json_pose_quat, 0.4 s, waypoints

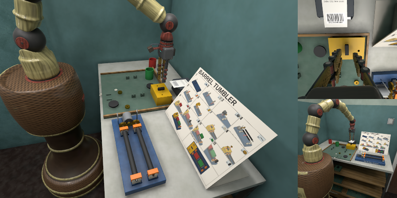R 678 -123 156, -1 -1 -100, 12 -99 1, 31. Base. Camera 449 -859 604, 17 77 -62, 98 -18 4
{"arm": {"position": [0.678, -0.123, 0.156], "rotation": [0.005, 0.998, 0.059, -0.003], "gripper": 0.031}, "base": [0.000, 0.000, 0.000]}

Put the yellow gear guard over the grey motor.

{"arm": {"position": [0.677, -0.121, 0.091], "rotation": [0.006, 0.999, 0.046, 0.003]}}
